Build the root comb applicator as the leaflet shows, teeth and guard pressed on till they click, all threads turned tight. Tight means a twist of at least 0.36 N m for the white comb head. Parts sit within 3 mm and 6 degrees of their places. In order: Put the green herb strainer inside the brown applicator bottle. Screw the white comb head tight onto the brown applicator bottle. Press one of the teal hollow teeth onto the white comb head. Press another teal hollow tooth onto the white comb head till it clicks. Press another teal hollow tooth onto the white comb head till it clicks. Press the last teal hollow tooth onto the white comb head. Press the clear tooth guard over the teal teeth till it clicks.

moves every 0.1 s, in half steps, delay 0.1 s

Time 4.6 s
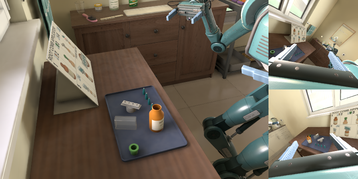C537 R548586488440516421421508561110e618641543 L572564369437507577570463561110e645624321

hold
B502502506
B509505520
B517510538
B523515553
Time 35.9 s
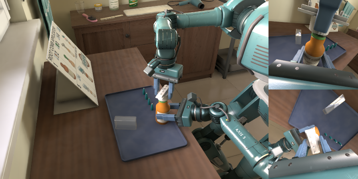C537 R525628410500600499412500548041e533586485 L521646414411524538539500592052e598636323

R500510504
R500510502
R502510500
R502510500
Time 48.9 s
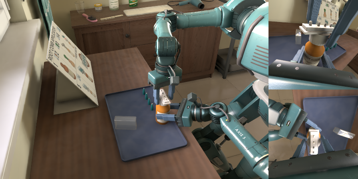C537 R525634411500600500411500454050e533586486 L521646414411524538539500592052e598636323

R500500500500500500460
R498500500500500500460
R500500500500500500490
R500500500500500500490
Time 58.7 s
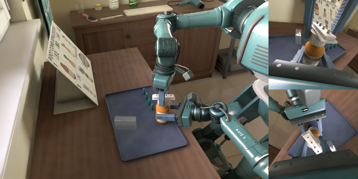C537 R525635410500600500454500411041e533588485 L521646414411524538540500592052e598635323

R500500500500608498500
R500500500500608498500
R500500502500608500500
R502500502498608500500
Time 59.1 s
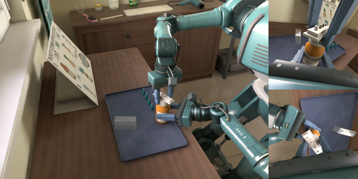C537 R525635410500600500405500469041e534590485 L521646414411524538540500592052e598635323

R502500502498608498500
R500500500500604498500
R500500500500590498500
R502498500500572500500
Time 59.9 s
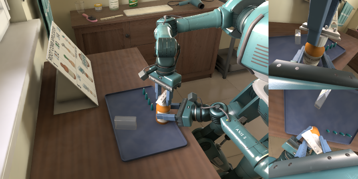C537 R525635411500600500436500577041e534592485 L521646415411523539541501591052e598635323

R500498500498510498500
hold
R500498500500504500500
hold
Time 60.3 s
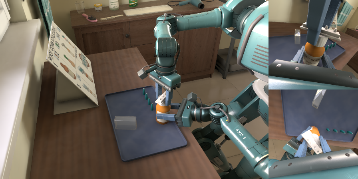C537 R525635411500600500441500581041e534590485 L521646415411524540541500591052e598635323

R502498500500504500519
hold
R500500500 L498504498
hold
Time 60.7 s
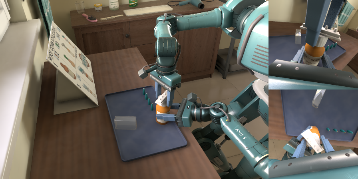C537 R525634411500600500442500581056e534590485 L521646414411524538540500592052e598635323

hold
hold
R500488500
R498472500
R496450504496498502500
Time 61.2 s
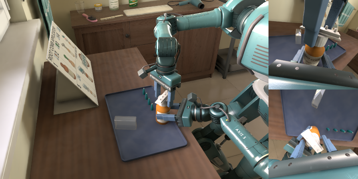C537 R525634411500600500442500582060e534589485 L521646414411524538539499592052e598635323

R492436512492496504491e497456522
R481440531484490511500 Le498502500
R470460549479486517487
R462484565475484519500
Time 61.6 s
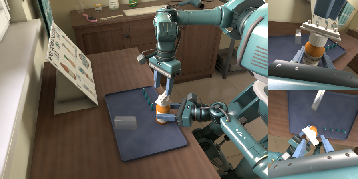C537 R523622414496600494440502580051e533582491 L521646414411524538539499592052e598636323

R463508571475482519490
R463530575477482521500
R465546577479482521490
R471558575481480523500
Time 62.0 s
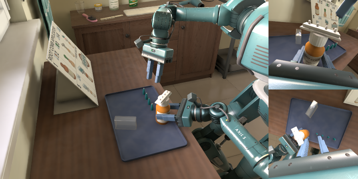C537 R515623428484595475429507570032e539587514 L521646414411524538539500592052e598636323

R479562571481480523500
R484564567481480523500
R488562564479482523500
R490558558479484523500
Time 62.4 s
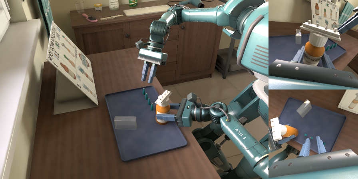C537 R510635443474587458419504558023e554596536 L521646414411524538539500592052e598636323

R492550552481488519500
R495538536485490515500
R497524524490494508500
R498512510496498504500
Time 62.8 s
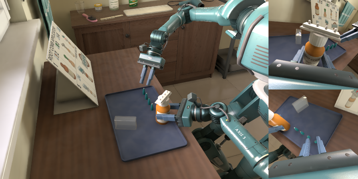C537 R508646454468576443413501550023e569599548 L521646414411524538539500592052e598636323

R498504504
hold
hold
hold
R498508496
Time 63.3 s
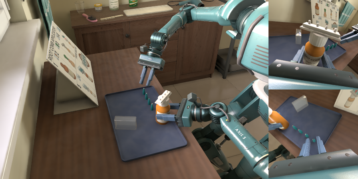C537 R508648455467574442413500549023e570599549 L521646414411524538539500592052e598636323

R498518494
R498532492
R496538490498498500500
R496534490
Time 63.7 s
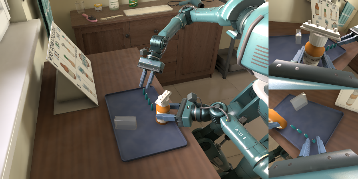C537 R508652454467574441413500549023e569600548 L521646414411524538539500592052e598636323

R496524494
R500514496
hold
hold
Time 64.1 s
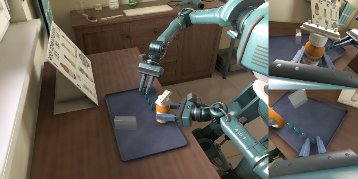C537 R507656453468574441412501548023e568603546 L521646414411524538539500592052e598636323

hold
R498500500500500500477
hold
hold
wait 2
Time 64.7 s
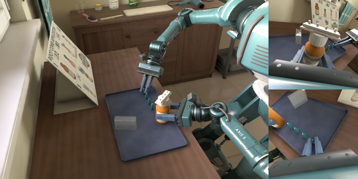C537 R507657453468574441412501548012e568603546 L521646414411524538539500592052e598636323

hold
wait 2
R500488502 L500506500
R502474500
R508454490500502498500 L500508500
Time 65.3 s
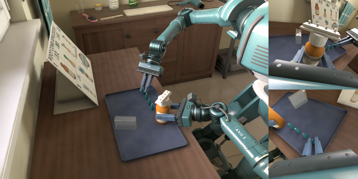C537 R507655453468574441412500548011e569603546 L521646414411524538539500592052e598636323

R517440473 L500510500
R525428459498502498500
R532428445498502496500
R538432435498502496500e461490471
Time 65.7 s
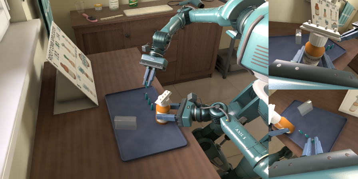C537 R510644448468574441413501549011e567600546 L521646414411524538539500592052e598636323

R537438427e453490464
R537444425500498498500
R537444421502498498500
R533446421502500502500
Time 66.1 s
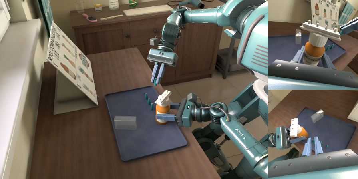C537 R520629432469574441413503550011e557599538 L521646414411524538539500592052e598635323

R529450421502504504500
R521462423500510504500
R514480431498512504500
R506502458
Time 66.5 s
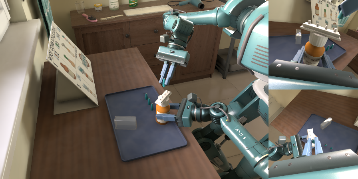C537 R526619415464574443416501554011e545597522 L521646414411524538539500592052e598636323

R501518484
R498516498
R498508502500500500500
hold
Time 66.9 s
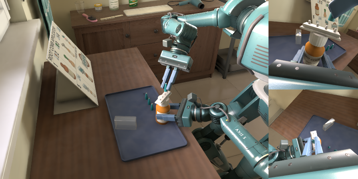C537 R526621411462573443417500555011e542599516 L521646414411524538539500592052e598636323

hold
R500500500
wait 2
R492500490
R483500481502500500500e489494480
R479502473e485490473
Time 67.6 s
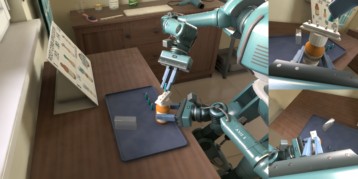C537 R526621411462573443417500556011e542599516 L521646414411524538539500592052e598636323

R479502471
R481502475
R485504481
R490506486
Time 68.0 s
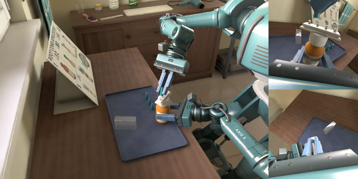C537 R521622405462574444417500556011e539598510 L521646414411524538539499592052e598636323

R494508492
R498510496
R498512500
R498514500
